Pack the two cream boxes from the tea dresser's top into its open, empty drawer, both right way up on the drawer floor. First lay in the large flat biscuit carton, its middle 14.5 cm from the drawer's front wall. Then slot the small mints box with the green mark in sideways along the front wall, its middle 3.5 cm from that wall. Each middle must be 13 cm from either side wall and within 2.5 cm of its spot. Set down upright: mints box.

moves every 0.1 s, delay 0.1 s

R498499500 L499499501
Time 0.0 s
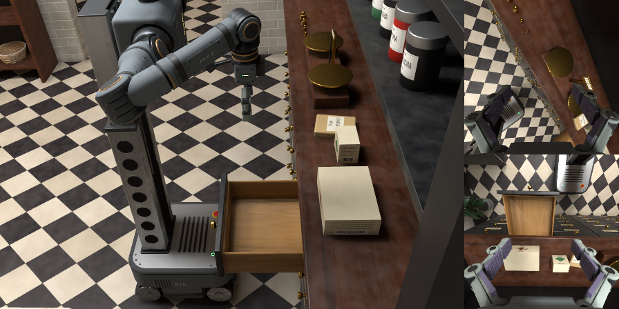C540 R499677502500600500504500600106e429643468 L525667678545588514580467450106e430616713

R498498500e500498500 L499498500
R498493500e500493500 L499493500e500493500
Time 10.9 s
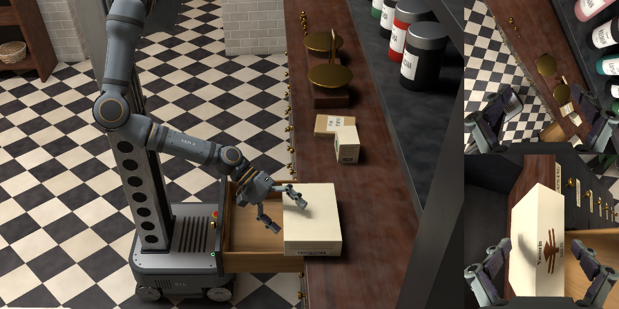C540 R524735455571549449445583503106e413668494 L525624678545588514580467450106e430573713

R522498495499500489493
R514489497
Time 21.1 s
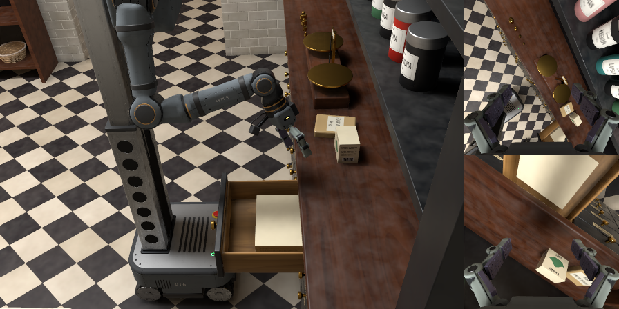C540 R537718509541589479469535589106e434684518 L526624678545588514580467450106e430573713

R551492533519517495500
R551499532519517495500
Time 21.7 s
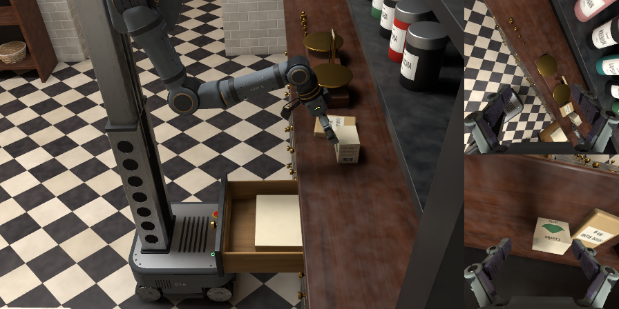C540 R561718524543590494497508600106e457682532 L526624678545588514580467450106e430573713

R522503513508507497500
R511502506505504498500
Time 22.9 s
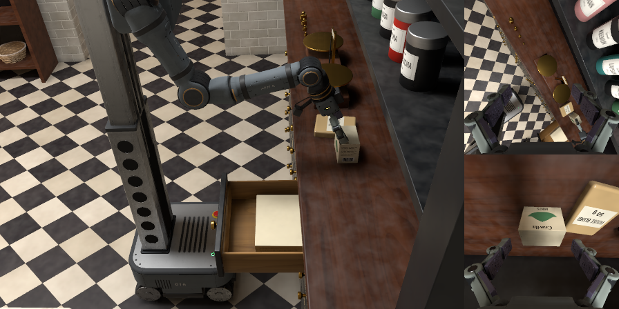C540 R568720528545589498504500600106e461681534 L525624678545588514580467450106e430573713

R509521499
R509521499
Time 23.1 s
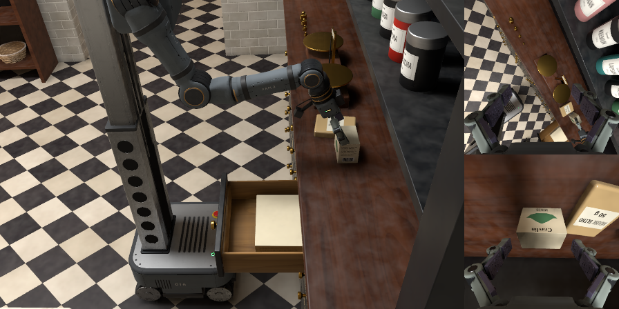C540 R569723528545589498505500600106e463680535 L525624678545588514580467450106e430573713

R507517499
R505512499
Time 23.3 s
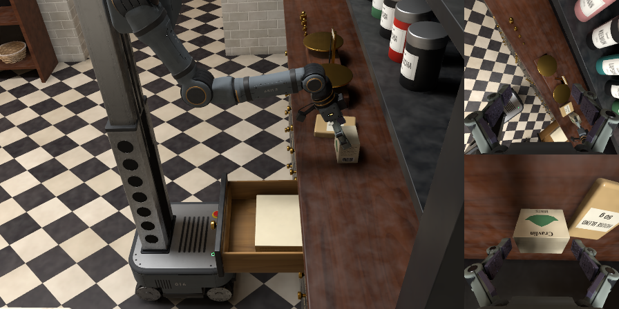C540 R570726528545589498505500600106e464680535 L526624678545588514580467450106e430573713

hold
R500503499
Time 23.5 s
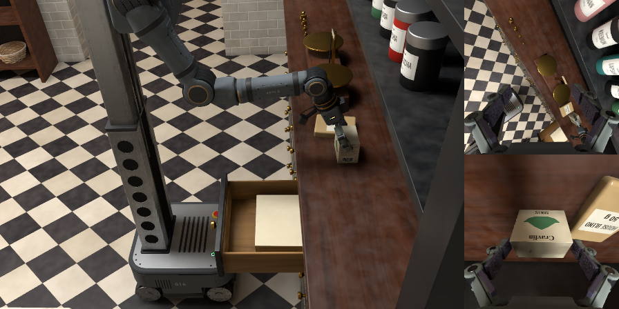C540 R572728528545589498505500600106e465679535 L526624678545588514580467450106e430573713

hold
R499499499500500500471
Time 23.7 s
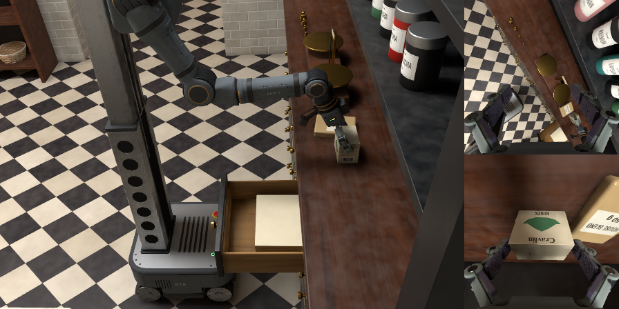C540 R572729528545589498505500600106e465679535 L526624678545588514580467450106e430573713

hold
hold
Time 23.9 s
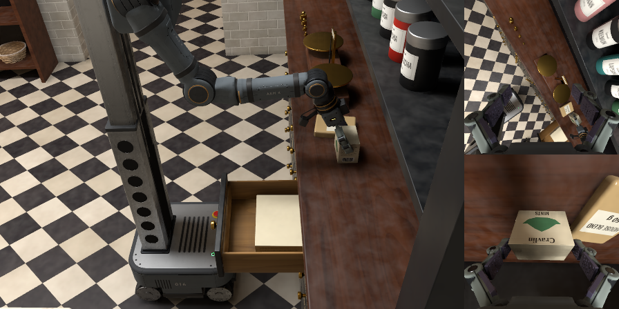C540 R572729528545589498505500600106e465679535 L525624678545588514580467450106e430573713

hold
hold
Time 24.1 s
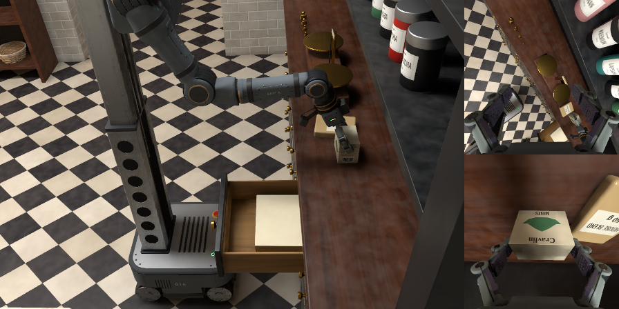C540 R572729528545589498505500600093e465679535 L525624678545588514580467450106e430573713

hold
hold
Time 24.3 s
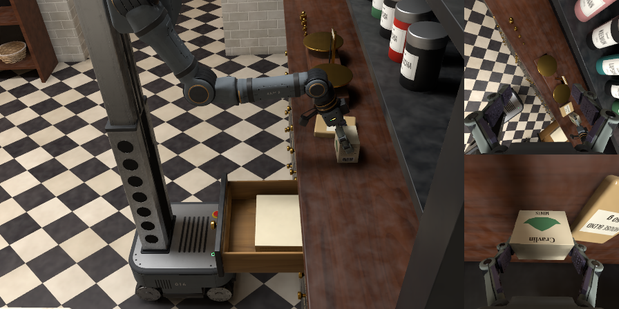C540 R572729528545589498505500600088e465679535 L525624678545588514580467450106e430573713

hold
hold
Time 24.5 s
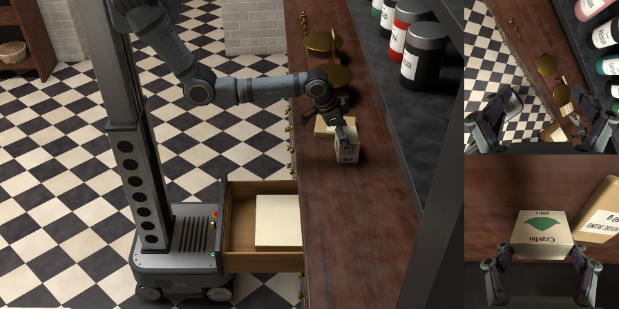C540 R572729528545589498505500600087e465679535 L525624678545588514580467450106e430573713

R498498500
R497494500
R495489500
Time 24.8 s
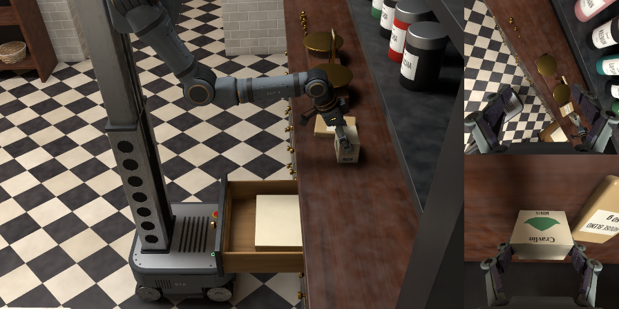C540 R572729528545589498505500600087e465679535 L525624678545588514580467450106e430573713

R494483500
R494484499
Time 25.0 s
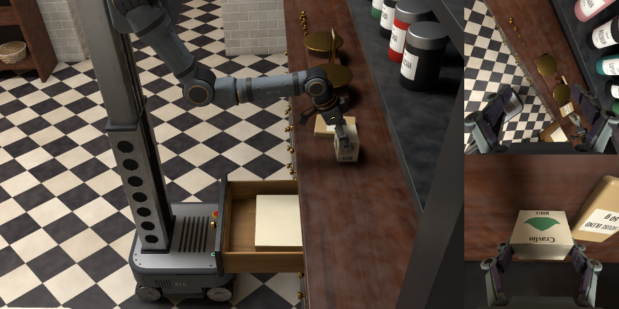C540 R571727528545589498505500600087e464679535 L526624678545588514580467450106e430573713

R495486499
R497491499
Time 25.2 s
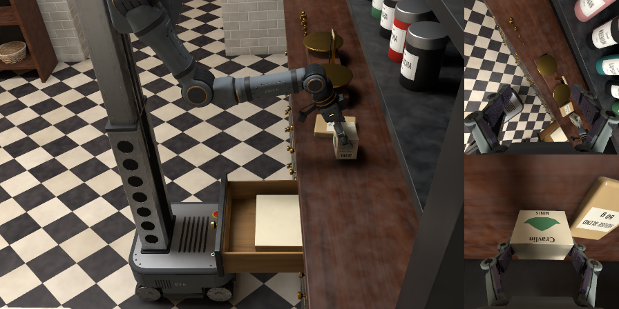C540 R570725528545589498505500600087e464680535 L525624678545588514580467450106e430573713

hold
hold
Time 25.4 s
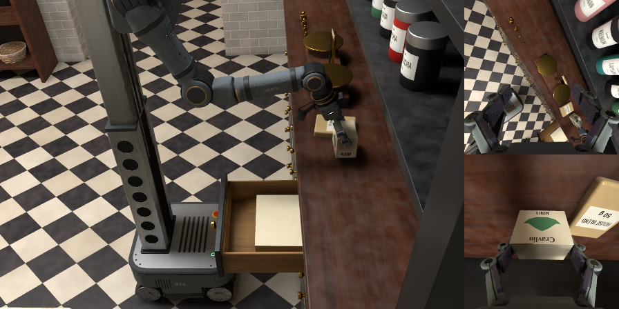C540 R570724528545589498505500600087e463680535 L525624678545588514580467450106e430573713

hold
hold
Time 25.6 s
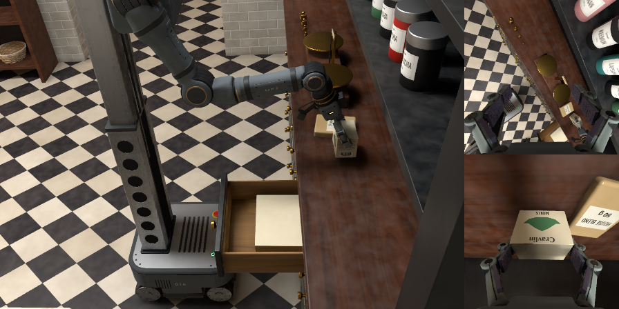C540 R570724528545589498505500600087e463680534 L526624678545588514580467450106e430573713

hold
R492499497
R484499493
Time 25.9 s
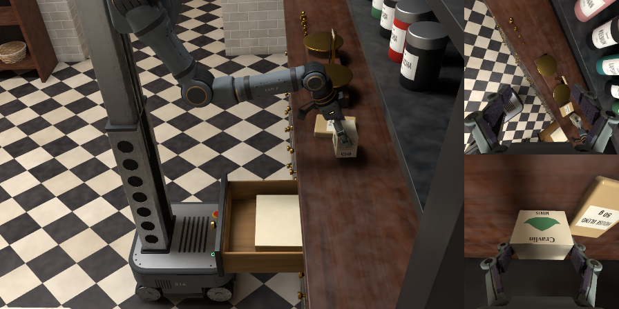C540 R570723528545589498505500600087e463680534 L526624678545588514580467450106e430573713

R468499485
R454499478
